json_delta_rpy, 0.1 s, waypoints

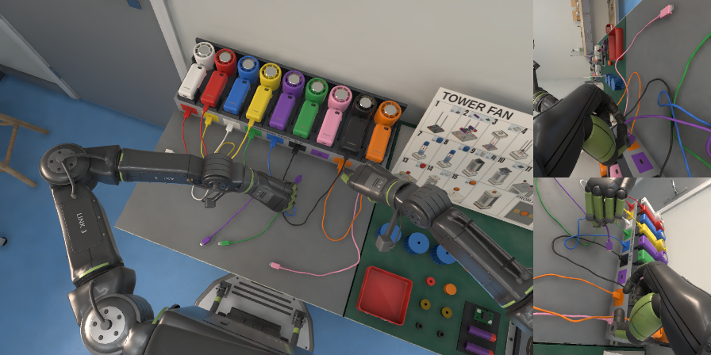R 484 -135 139, 25 -7 -97, 27 96 0, 15, tips 17 26 106, 17 68 108, 6 44 74, -10 40 66, -22 39 59. L 433 29 97, 62 -35 -70, 50 87 0, 0, tips 17 -38 105, 20 -48 106, 7 -45 63, -10 -43 56, -22 -42 51. Base. Camera 176 1 951, 30 10 -95, 35 -94 1

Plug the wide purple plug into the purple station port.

{"right": {"position": {"x": -0.1, "y": 38.9, "z": -11.4}, "rotation": {"roll": 14.7, "pitch": -4.2, "yaw": -13.2}, "grip": 0.16, "thumb": {"thumb_x": -0.1, "thumb_y": 0.0, "thumb_z": 0.0}, "index": {"index_x": 0.6, "index_y": 1.3, "index_z": -0.1}, "middle": {"middle_x": 0.0, "middle_y": 0.1, "middle_z": 0.2}, "ring": {"ring_x": 0.0, "ring_y": 0.0, "ring_z": 0.1}, "little": {"little_x": 0.2, "little_y": 0.0, "little_z": 0.1}}, "left": {"position": {"x": 0.1, "y": -0.9, "z": 1.4}, "rotation": {"roll": -17.8, "pitch": 0.1, "yaw": 1.3}, "thumb": {"thumb_x": 1.5, "thumb_y": -7.8, "thumb_z": -4.0}, "index": {"index_x": 2.1, "index_y": 7.0, "index_z": -5.1}, "middle": {"middle_x": 0.0, "middle_y": -0.1, "middle_z": 0.0}, "ring": {"ring_x": -0.1, "ring_y": -0.3, "ring_z": -0.2}, "little": {"little_x": 0.7, "little_y": 0.9, "little_z": 0.9}}, "base": {"forward": 0.0, "left": 0.7, "turn_left": 0.0}}
